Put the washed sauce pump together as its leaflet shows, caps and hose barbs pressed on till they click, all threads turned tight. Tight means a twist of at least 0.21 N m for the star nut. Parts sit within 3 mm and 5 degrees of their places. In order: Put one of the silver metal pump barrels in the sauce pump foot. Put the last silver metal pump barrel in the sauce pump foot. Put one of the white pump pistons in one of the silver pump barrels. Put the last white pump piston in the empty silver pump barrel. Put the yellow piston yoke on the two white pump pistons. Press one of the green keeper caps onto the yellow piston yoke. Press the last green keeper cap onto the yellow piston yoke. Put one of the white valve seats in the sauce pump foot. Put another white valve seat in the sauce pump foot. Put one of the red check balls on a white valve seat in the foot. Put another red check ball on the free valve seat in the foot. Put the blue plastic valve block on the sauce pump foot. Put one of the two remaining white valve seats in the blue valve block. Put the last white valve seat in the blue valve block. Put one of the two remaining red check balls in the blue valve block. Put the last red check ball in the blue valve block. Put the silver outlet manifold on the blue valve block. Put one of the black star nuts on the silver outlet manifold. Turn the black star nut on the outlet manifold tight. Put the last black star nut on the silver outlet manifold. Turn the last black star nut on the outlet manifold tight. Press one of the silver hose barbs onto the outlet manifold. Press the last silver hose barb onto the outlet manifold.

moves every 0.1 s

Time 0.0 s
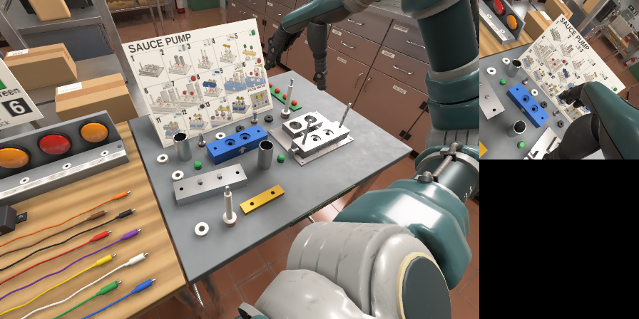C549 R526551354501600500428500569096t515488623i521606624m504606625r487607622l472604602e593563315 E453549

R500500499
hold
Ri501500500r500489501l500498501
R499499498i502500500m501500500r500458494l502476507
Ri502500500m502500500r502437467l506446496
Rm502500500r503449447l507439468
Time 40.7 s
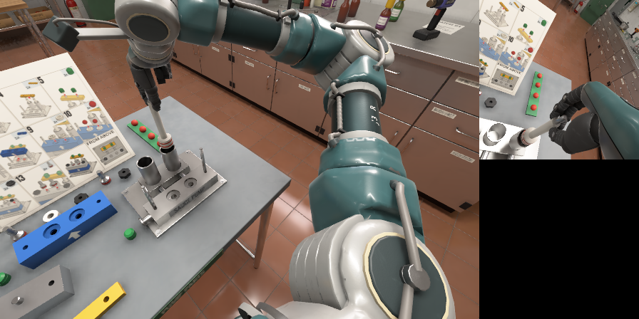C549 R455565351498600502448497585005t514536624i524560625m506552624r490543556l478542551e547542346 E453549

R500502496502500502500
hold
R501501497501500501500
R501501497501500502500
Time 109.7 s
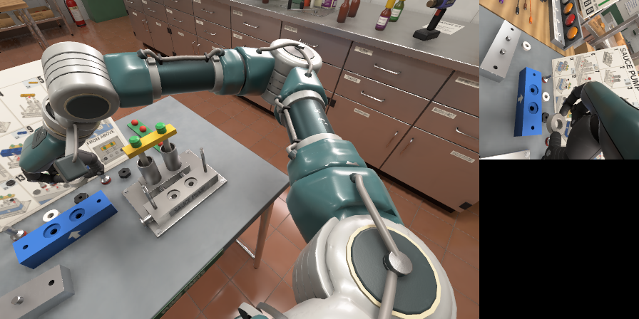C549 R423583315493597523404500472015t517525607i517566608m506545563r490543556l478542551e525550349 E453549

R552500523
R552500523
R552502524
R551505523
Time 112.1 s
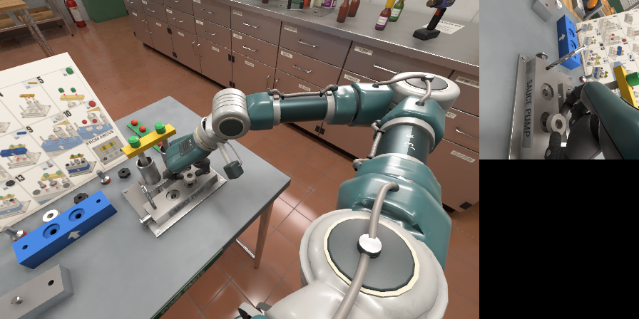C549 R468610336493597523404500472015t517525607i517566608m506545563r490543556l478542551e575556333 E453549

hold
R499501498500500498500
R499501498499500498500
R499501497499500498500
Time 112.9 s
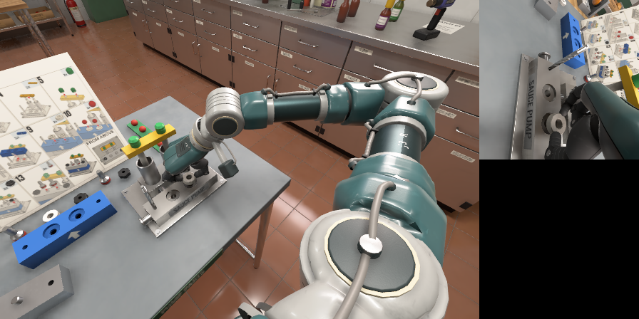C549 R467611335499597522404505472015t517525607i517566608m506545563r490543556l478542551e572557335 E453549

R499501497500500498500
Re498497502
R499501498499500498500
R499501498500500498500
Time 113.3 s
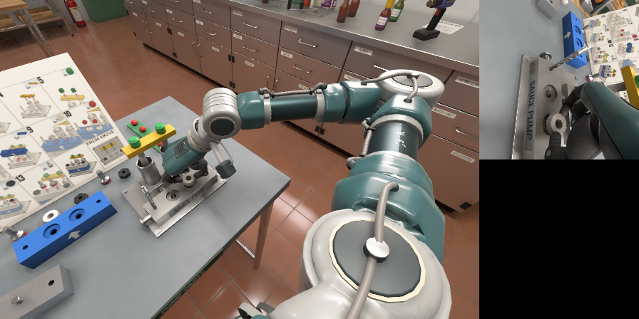C549 R467612335501598522404507472015t517525607i517566608m506545563r490543556l478542551e571556336 E453549

R500502498500500498500
R500501498
R500502498
R500503498
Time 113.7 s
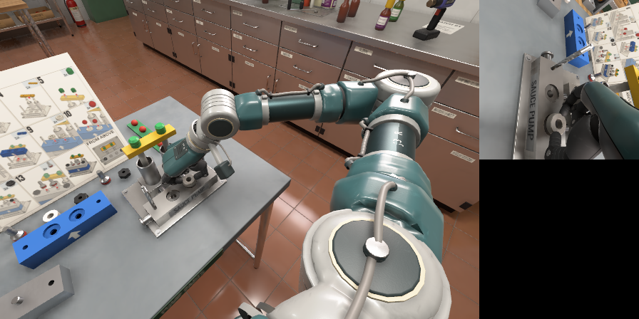C549 R467612335502598522404508472015t517525607i517566608m506545563r490543556l478542551e570557337 E453549

R500503498
R500502499
R500502499
R500504499
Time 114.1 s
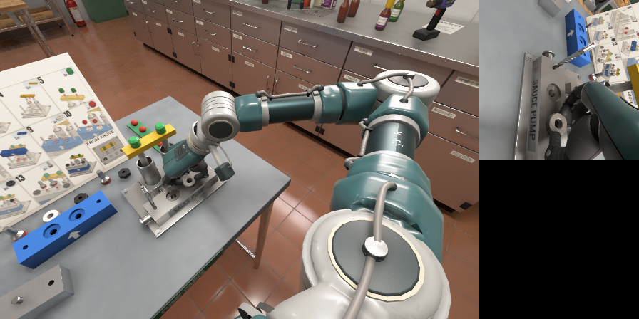C549 R467614335502598522404508472015t518525607i517566608m506545563r490543556l478542551e570557337 E453549

R500504499
R500499499
hold
hold
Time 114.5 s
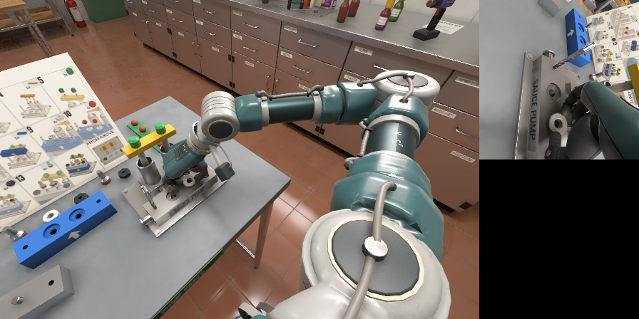C549 R467614335502598522404508472015t517525607i517566608m506545563r490543556l478542551e570557337 E453549

Rt499504497
hold
hold
hold
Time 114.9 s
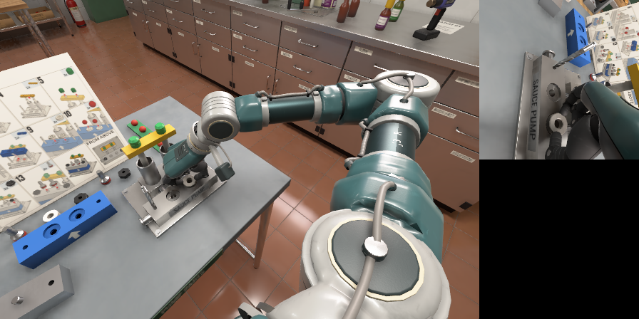C549 R467614335502598522404508472015t517525607i517566608m506545563r490543556l478542551e570557337 E453549

R500498498
R500496498
R499496498
R499497499499500500500
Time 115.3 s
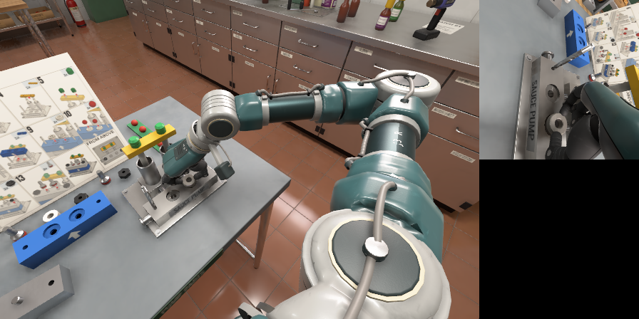C549 R467613335502598522404508472015t517525607i517567608m506545563r490543556l478542551e570557337 E453549

R500498499498500499500
hold
R500499498499500499500
R500499498499500499500
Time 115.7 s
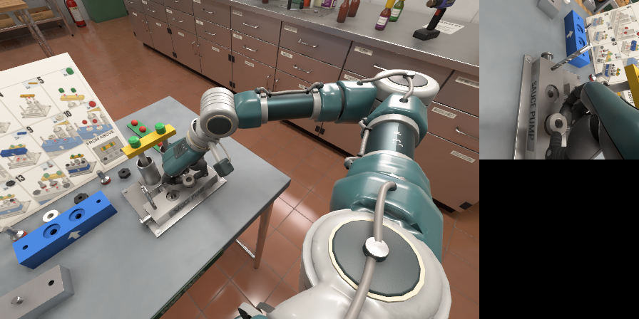C549 R467612334503598519404509472015t517525607i517567608m506545563r490543556l478542551e569557337 E453549

R500499499498500499500
R500500499498500499500
hold
R500500498499500499500
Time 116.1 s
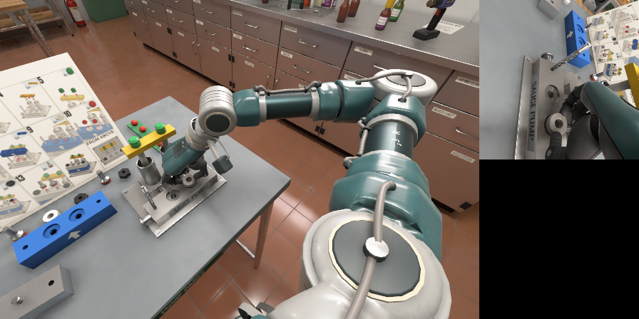C549 R467613334505598517405509472015t517525607i517567608m506545563r490543556l478542551e569557337 E453549

R500499499498500499500
R500499499498500499500
hold
R500500499499500499500
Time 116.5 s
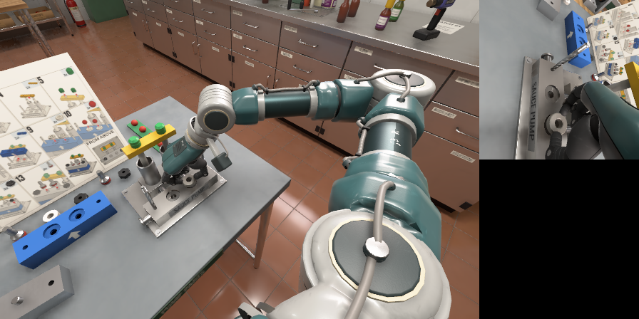C549 R467613334506599515405510471015t517525607i517567608m506545563r490543556l478542551e568557337 E453549

R500500499498500499500
R499500499498500499500
hold
R500499498499500499500
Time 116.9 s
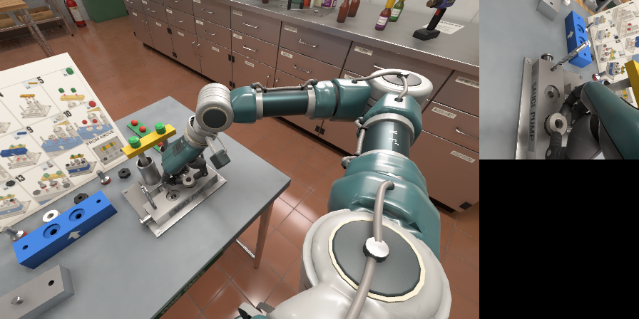C549 R467613334507599513405511471015t517525607i517567608m506545563r490543556l478542551e568557338 E453549

R500499498498500499500
R500499499498500499500
R500501499
R500502499
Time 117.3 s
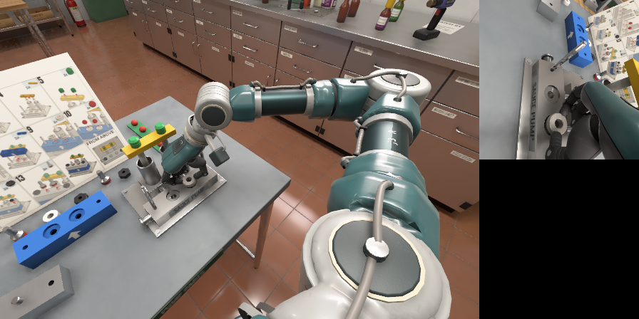C549 R467613334508599510405511471015t517525607i517567608m506545563r490543556l478542551e567557338 E453549

R500503498
R500502498
R500502498
R500503498
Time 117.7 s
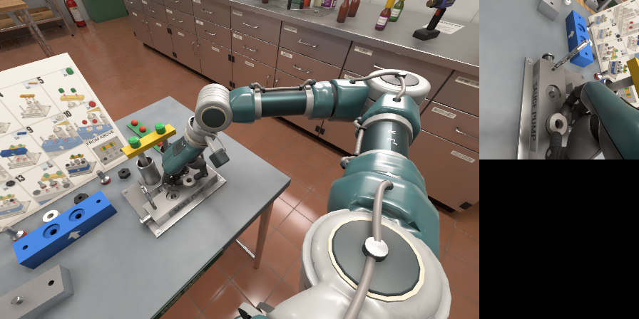C549 R467614334508599510405511471015t517525607i517566608m506545563r490543556l478542551e567557338 E453549

R500499499
hold
hold
hold
hold
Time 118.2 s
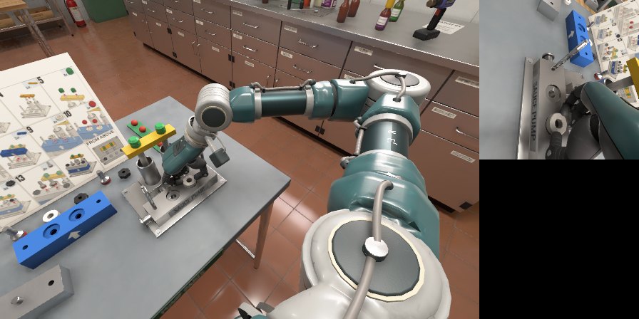C549 R467614334508599510405511471015t517525607i517567608m506545563r490543556l478542551e567557338 E453549

hold
hold
R500497498
R500495498
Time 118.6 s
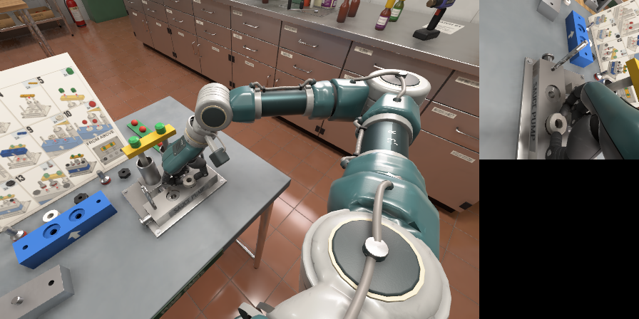C549 R467613334508599510405511471015t517525607i517567608m506545563r490543556l478542551e567557338 E453549

hold
R501498499501500501500
hold
R501500499501500502500
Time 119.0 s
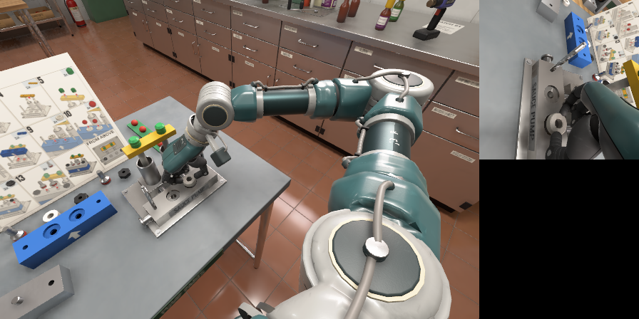C549 R468612334507599511405510471015t517525607i517567608m506545563r490543556l478542551e568557338 E453549

R500501499
R500502499
R500502499
R500503499
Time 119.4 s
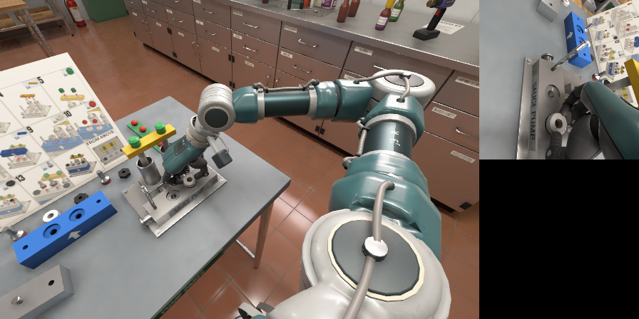C549 R467613335506599511405509471015t517525607i517567608m506545563r490543556l478542551e568557337 E453549

R500503499
R500503499
R500503499
R500505499
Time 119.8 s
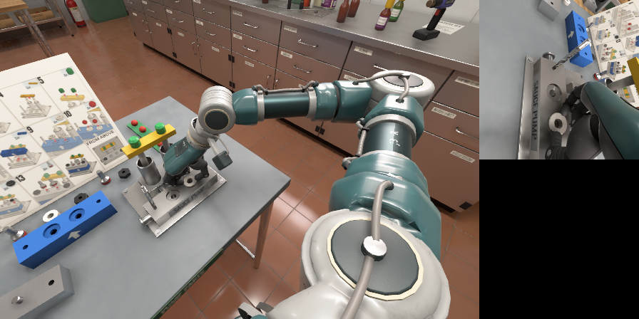C549 R467614335506599512405509471015t517525607i517566608m506545563r490543556l478542551e568557338 E453549

R500499499
hold
hold
hold
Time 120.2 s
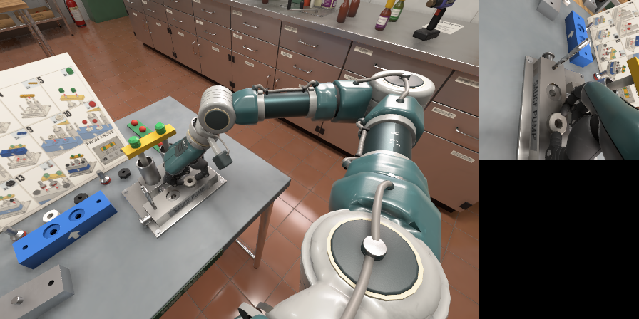C549 R468614335506599511405509471015t517525607i517567608m506545563r490543556l478542551e568557337 E453549

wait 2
Rt500502499i500496499
Rt500501500i500499500
Rt500499500i500501500
Rt500498500i500502500
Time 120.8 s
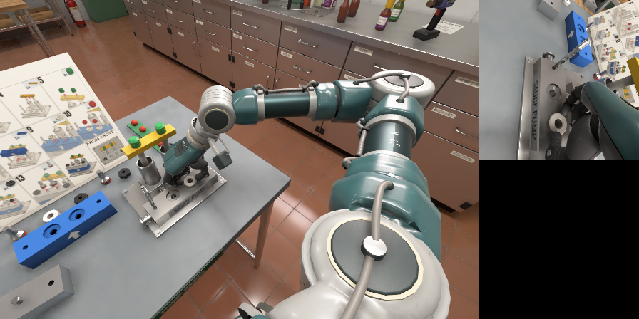C549 R468614335506599511405509471016t517525607i517567609m506545563r490543556l478542551e568557337 E453549

Rt500497500i500502500
Rt500497500i500504500m500500501
Rt499494499i499507499m500499505r500499502l500500503
Rt499496499m500499506r500498506l500499504
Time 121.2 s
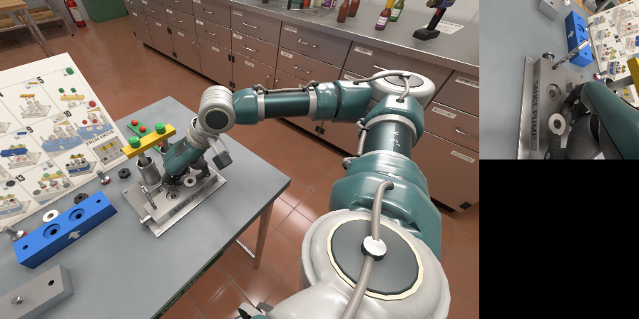C549 R468614335506599511405509471020t517522607i517570609m506545563r490543556l478542551e568557337 E453549

Rm500500506r500499504l501497504
Ri500501500m500500506r500499506l501498505
R500495498m500500505r500499505l500500503
R500486498m500500504l500500503
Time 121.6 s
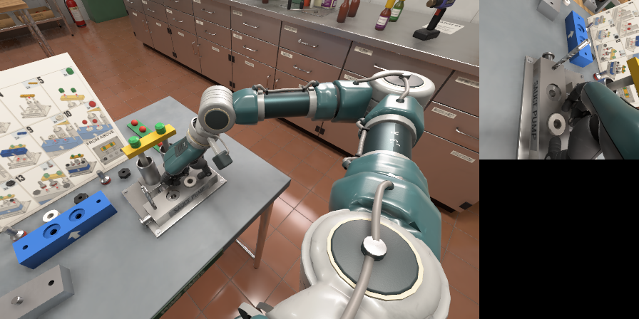C549 R468614334506599511405509471026t516518606i516575608m506544572r490541564l478539558e569557337 E453549

R500474498
R500461499r500500501
R499452497l501500501
R496446495
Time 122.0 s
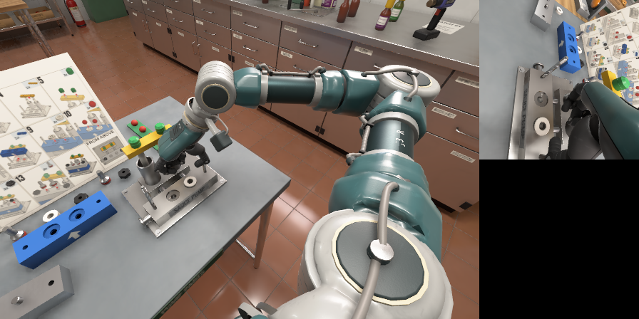C549 R468600335506599512405509471026t516518606i516575608m506544574r490540566l479539559e568555338 E453549

R489448490499500500500t500498501i500502500
R478456483498500500500
R467471476497500500500
R458490471497500500500e455494517
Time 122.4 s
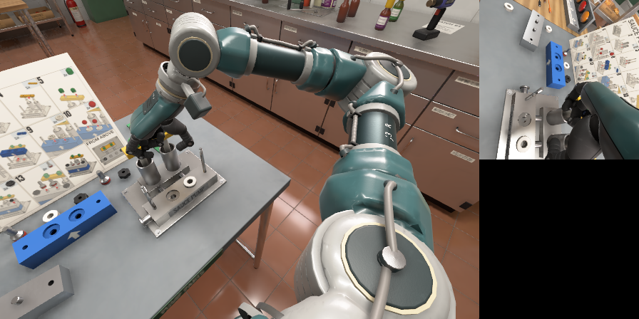C549 R459582329506599510405508471029t516517607i516577608m506544574r490540566l479539560e557552343 E453549

R455504469497500500500e453497515
R455513468497500500500e452500512
R456518467496500500500e452503509
R455519468496500501500
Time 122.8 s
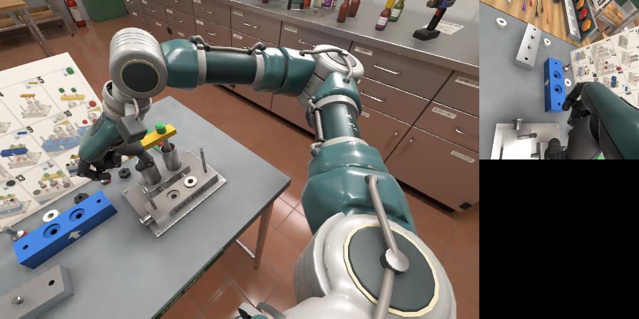C549 R442586317506600505405508471029t516516607i516577608m506544574r490540566l479539560e537552348 E453549

R455518468497501501500
R456518468497501501500
R456518468497500501500
R456519469496500501500
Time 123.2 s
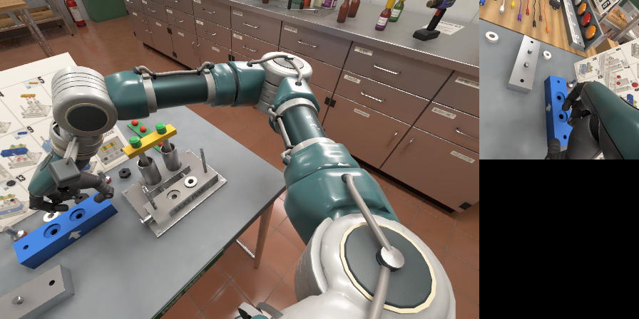C549 R424594304506600501404506471029t516516607i516577608m506544574r490540566l479539560e517555349 E453549

R456519469496500501500
R456518469497501501500e453508488
R456518468497501501500
R456518468497500501500
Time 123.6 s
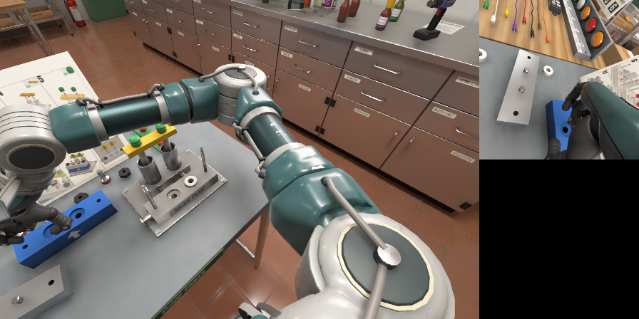C549 R408600293506600496404504471029t516516607i516577608m506544574r490540566l479539560e497558344 E453549

R456518469496500501500
R456518469497501501500
R457518469497501501500
R458518470497500501500e462511472
